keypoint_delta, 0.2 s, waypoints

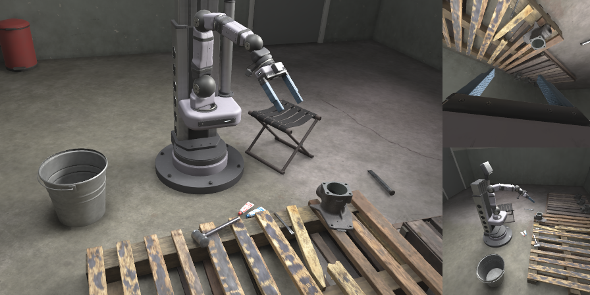R 286 629 1369, 53 67 -52, 67 5 74, 121. Camera 1221, 2 52 85, 100 -4 0

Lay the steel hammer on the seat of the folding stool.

R494521482498498502479520500
